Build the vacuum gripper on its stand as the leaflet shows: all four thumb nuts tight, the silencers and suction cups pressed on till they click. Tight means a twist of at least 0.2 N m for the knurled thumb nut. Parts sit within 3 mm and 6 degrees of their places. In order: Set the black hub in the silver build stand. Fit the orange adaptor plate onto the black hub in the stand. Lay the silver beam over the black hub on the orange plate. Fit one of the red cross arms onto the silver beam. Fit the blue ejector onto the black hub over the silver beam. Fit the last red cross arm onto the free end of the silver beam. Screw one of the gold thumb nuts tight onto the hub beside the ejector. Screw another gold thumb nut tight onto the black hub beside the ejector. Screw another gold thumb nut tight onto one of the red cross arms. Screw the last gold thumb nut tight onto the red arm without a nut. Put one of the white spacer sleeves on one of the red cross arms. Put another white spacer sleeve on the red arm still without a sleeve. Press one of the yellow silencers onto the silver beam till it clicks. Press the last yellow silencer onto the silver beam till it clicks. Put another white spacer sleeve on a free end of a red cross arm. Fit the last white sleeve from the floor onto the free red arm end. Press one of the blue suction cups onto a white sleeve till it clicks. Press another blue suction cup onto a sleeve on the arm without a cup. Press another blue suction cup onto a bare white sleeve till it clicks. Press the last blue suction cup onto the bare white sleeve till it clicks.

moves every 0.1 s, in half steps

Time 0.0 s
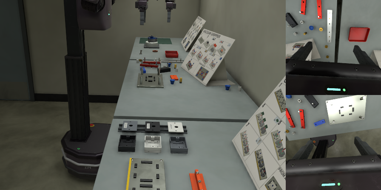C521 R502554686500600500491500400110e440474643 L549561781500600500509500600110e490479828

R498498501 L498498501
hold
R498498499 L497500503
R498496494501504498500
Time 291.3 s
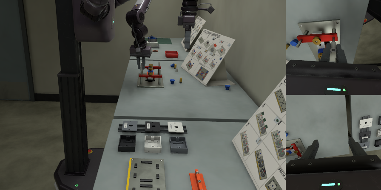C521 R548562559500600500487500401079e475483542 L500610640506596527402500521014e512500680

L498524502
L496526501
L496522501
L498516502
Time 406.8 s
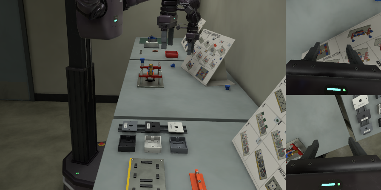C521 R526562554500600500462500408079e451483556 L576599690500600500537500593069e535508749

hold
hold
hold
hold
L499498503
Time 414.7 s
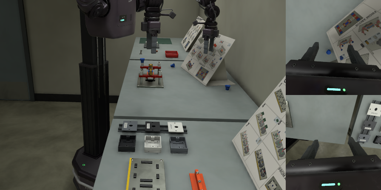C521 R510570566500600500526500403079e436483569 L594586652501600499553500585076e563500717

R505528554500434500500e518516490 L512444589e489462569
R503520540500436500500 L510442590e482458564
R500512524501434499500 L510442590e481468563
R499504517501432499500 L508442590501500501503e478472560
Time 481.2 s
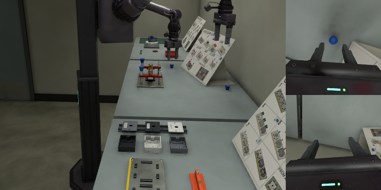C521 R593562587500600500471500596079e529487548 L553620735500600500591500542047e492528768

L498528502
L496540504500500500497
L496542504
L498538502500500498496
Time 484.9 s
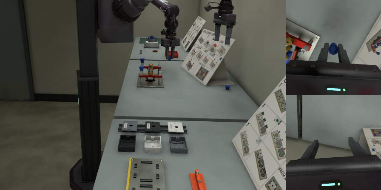C521 R593562586500600500471500596079e529487548 L545610699500600500592500540024e507514757

hold
L498500502
hold
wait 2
L496498502
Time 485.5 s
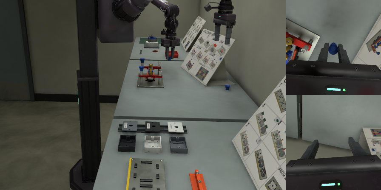C521 R593562587500600500471500596079e529487548 L545611699500600500592500540024e506514757

hold
hold
hold
B500501497
B500504490
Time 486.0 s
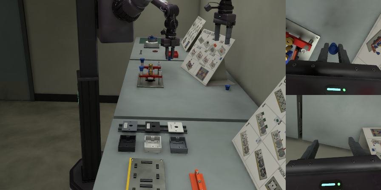C521 R593562586500600500471500596079e528487548 L545610699500600500592500539024e507514757

B500509479
B500514467
B500518456
B500521447
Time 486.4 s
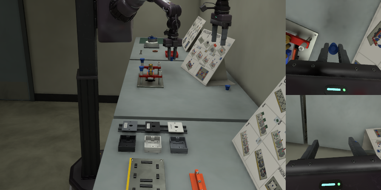C521 R585562579500600500480500598079e518487547 L548610696500600500595500530024e516514757

B500524440
B501527434
B501529428
B501530425
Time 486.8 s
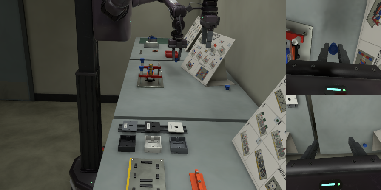C521 R567562565500600500500500600079e495487547 L555610687500600500599500510024e536514753

B501530424
B502530424
B501530426
B501528430
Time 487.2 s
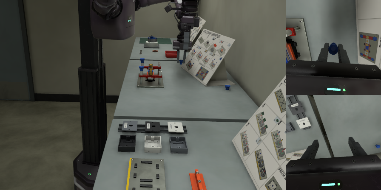C521 R544562553500600500524500597079e470487553 L561610675500600500599500487024e557514744

L499500503499500498500 B501525435
B501523443
B500520451
B500516460
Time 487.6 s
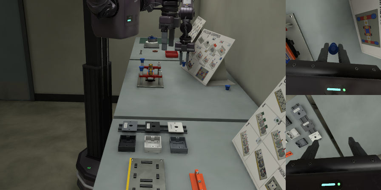C521 R525562549500600500541500591079e451487562 L563611665500600499595500469024e572514734

B500511470
B500507482
L498498501 B500503493
L498498501
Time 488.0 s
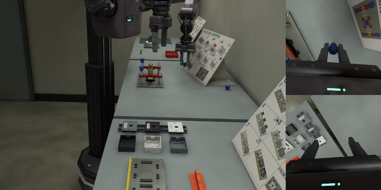C521 R518562548500600500546500589079e445487565 L563611662500600499593500463024e576514729

hold
hold
hold
L483496493
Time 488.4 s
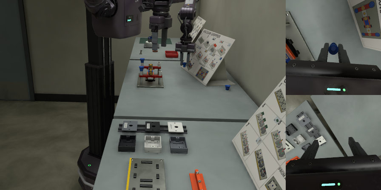C521 R518562547500600500546500589079e445487565 L563611662500600499593500464024e576514730

L467492481
L451490469e496480447
L436486461e491472433
L428482457500502500500e490482431
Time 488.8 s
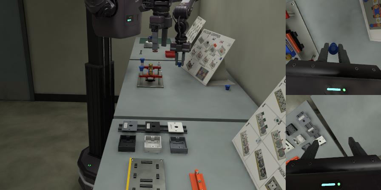C521 R518562548500600500546500589079e445487565 L553608655500600500593499464024e575511720

L422482454e489492430
L421482453e481480424
L422486457e472476420
L432490462e474488432
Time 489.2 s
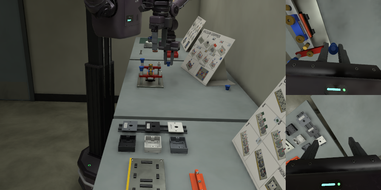C521 R518562547500600500546500589079e445487565 L536605644500600500593499463024e571506703

L442494468e478498445
L457500479
L474506488
L488506495
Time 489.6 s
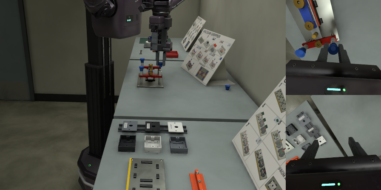C521 R518562547500600500546500589079e446487565 L526605639500600500593500463025e567507693

L497502500499500501508
L500498503500500500508
L498498504500500500508
L500498503500500500508
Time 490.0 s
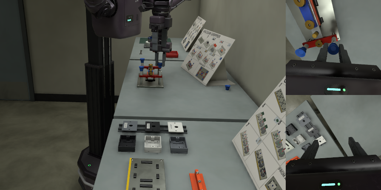C521 R518562548500600500546500589079e445487565 L526605638500600499593500463028e567507693

hold
L500500503500500500508
hold
L500498503499500499508
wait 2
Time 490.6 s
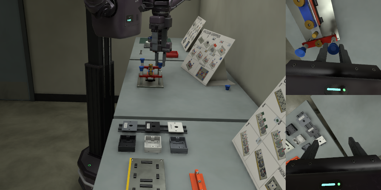C521 R518562547500600500546500589079e445487565 L526605638500600499593499463028e567507693

L500508506
L501516507
L501516504
L500510503
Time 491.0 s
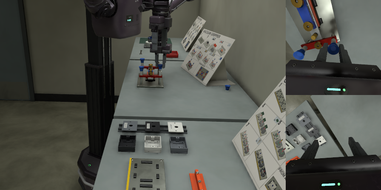C521 R518562547500600500546500589079e445487565 L526608639500600499593499463028e567509692

L498508504
L498508504
hold
L500502503501500501500
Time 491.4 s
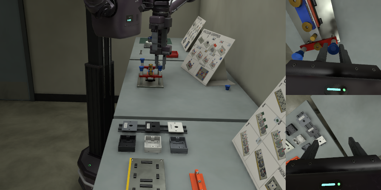C521 R518562547500600500546500589079e445487565 L526610639500600499593499463028e567510692

hold
hold
L498504504500500500490
L498510504
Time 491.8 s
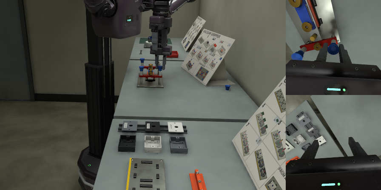C521 R518562547500600500546500589079e445487565 L526610639500600500593500463029e567510692

L500512503
L500512503
L498512504
hold
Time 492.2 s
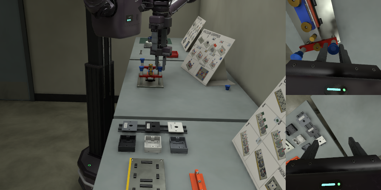C521 R518562548500600500546500589079e446487565 L526611639499600500593501463028e567511692

L498508504
L498502504
L498498504
L498494504
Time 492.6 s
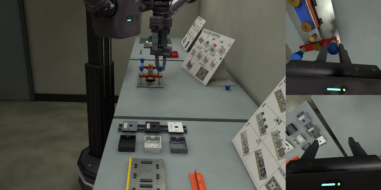C521 R518562547500600500546500589079e446487565 L526611639499600500593501463028e568511692

L498492504
hold
hold
hold
L500494503
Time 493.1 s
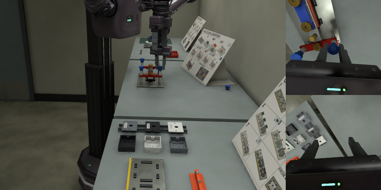C521 R518562547500600500546500589079e445487565 L526611639500600500593500463028e568510692

L500492503
hold
hold
hold
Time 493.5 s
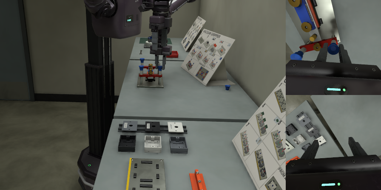C521 R518562548500600500546500589079e445487565 L526610639500600500593500463028e568510692

R500510503500508500500 L499500501
R504524502500516500493 L499506501500500500510
R509544498500524500500
R517558495500530500488 L500498503
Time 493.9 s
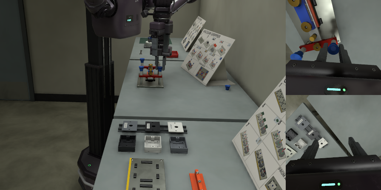C521 R519569547500600501559499581079e447489564 L526611639499600500593501463030e568511692

R525564492500532500500 L498480504
R532558488499532499486 L500466506e497478505
R530542489499526499500 L504466507e498476510
R526526493499520499500 L509472510499500499504
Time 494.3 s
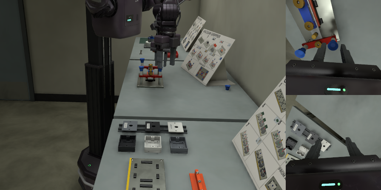C521 R526581544500600501575500566064e454494562 L527605639500600499593500463042e567507694

R514512498 L524472521
L541470531500500500503
R498496504500500500500 L557464543
L568458552500500500503e512472580
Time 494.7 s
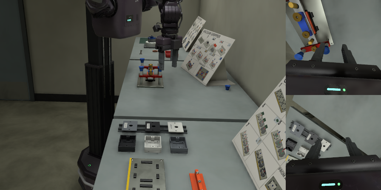C521 R527582543500600500577499564064e456495562 L537598646500600499593500463048e571503705

L575456554e500452585
L576456556500500500504e493454586
L576456556
L576458556501500499511
